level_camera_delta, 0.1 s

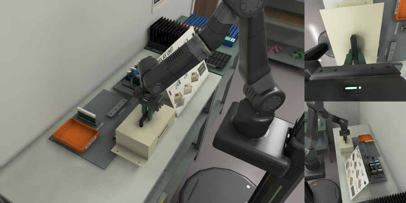R 21 765 745, 0 100 0, -87 0 49, 14. Base. Camera 934, 4 68 74, 100 -5 0

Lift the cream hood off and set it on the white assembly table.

R521528486500500499487 B500500500
